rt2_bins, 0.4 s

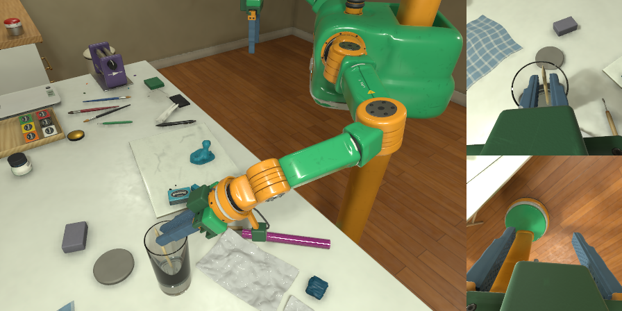R 308 -132 258, 0 0 -100, 0 -100 0, 80. L 364 532 151, 76 7 -64, 9 -100 0, 14. Camera 166 872 630, 16 -76 -63, -98 -20 -1

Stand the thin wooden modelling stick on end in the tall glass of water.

0 128 128 128 128 128 128 0 123 128 136 128 128 128 209
